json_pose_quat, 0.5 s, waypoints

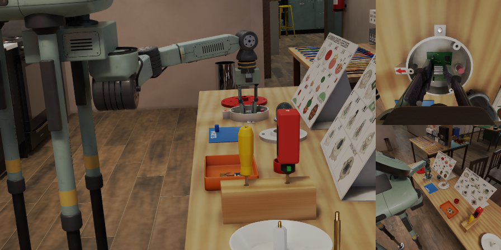R 604 487 832, 0 1 -100, 100 1 0, 30. Base. Camera 490 -1420 1291, -5 96 -26, 100 4 -6
{"arm": {"position": [0.604, 0.487, 0.832], "rotation": [0.002, -0.705, -0.709, -0.002], "gripper": 0.030}, "base": [0.000, 0.000, 0.000]}

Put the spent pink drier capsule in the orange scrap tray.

{"arm": {"position": [0.605, 0.487, 0.848], "rotation": [0.002, -0.696, -0.718, -0.002], "gripper": 0.021}}
